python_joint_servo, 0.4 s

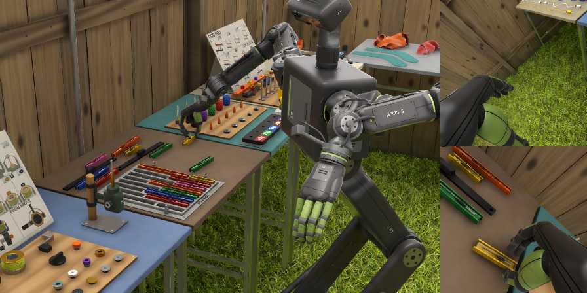R joints 65 112 -104 107 44 -27 68, 266 -612 832, 0 1 -100, 79 -61 -1, 28, tips 15 26 124, 24 68 125, 6 68 125, -10 40 66, -22 39 60. L joints 48 129 -51 127 81 -55 58, 288 528 1059, 1 0 -100, -76 -65 0, 96, tips 15 12 123, 21 -106 124, 4 -106 125, -13 -107 122, -28 -104 102. Torso joints 410. Base. Camera 834 1650 1753, -27 -88 -39, -96 28 1
right.servo_j([1.141, 1.953, -1.806, 1.873, 0.770, -0.478, 1.183])
right.gripper.move(0.028)
right.move_thumb(0.015, 0.026, 0.124)
right.move_index(0.024, 0.068, 0.125)
right.move_middle(0.006, 0.068, 0.125)
right.move_ring(-0.010, 0.040, 0.066)
right.move_little(-0.022, 0.039, 0.060)
left.servo_j([0.839, 2.245, -0.882, 2.211, 1.415, -0.961, 1.017])
left.gripper.move(0.096)
left.move_thumb(0.015, 0.012, 0.123)
left.move_index(0.021, -0.106, 0.124)
left.move_middle(0.004, -0.106, 0.125)
left.move_ring(-0.013, -0.107, 0.122)
left.move_little(-0.028, -0.104, 0.102)
torso.move(0.410)
base.move(0.000, 0.000, 0.000)

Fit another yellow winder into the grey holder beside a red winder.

right.servo_j([1.163, 1.936, -1.857, 1.856, 0.715, -0.457, 1.232])
right.move_thumb(0.015, 0.025, 0.124)
right.move_ring(-0.010, 0.041, 0.066)
right.move_little(-0.021, 0.039, 0.060)
